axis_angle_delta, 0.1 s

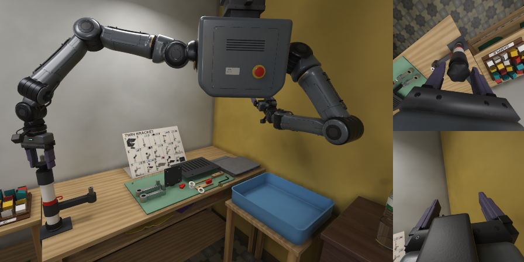R 376 -237 1286, 92 8 39, 6 -100 6, 94. L -108 753 1056, 1 -1 -100, 13 99 -1, 59. Base. Camera -833 189 1394, 96 -3 -26, -3 -100 2

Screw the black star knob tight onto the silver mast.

right position: 0.0 0.0 0.0
left position: 0.0 0.0 0.0; rotation: 0.00 0.02 1.00 26.5; gripper: 1.9
base: 0.0 0.0 0.0
